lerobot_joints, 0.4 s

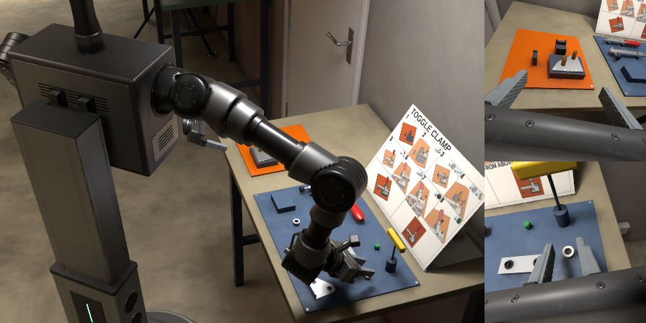R joints -35 77 -67 99 72 -39 -87, 158 -685 914, 58 -57 -59, -70 -72 0, 34. L joints 29 16 -66 93 -14 -22 -144, 489 -107 965, 42 -81 -41, -89 -46 0, 110. Torso joints 912. Camera -900 -823 2086, 71 33 -62, 41 -91 -2
{"right_j1.pos": -35.5, "right_j2.pos": 77.0, "right_j3.pos": -66.5, "right_j4.pos": 98.8, "right_j5.pos": 72.1, "right_j6.pos": -38.8, "right_j7.pos": -86.7, "right_grip.pos": 31, "left_j1.pos": 29.0, "left_j2.pos": 15.8, "left_j3.pos": -66.0, "left_j4.pos": 93.3, "left_j5.pos": -13.8, "left_j6.pos": -21.8, "left_j7.pos": -144.4, "left_grip.pos": 100, "t1.pos": 911.5}

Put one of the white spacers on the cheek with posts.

{"right_j1.pos": -34.4, "right_j2.pos": 75.8, "right_j3.pos": -66.1, "right_j4.pos": 96.6, "right_j5.pos": 69.8, "right_j6.pos": -38.4, "right_j7.pos": -85.2, "right_grip.pos": 31, "left_j1.pos": 29.0, "left_j2.pos": 15.8, "left_j3.pos": -66.0, "left_j4.pos": 93.3, "left_j5.pos": -13.8, "left_j6.pos": -21.8, "left_j7.pos": -144.4, "left_grip.pos": 100, "t1.pos": 911.5}
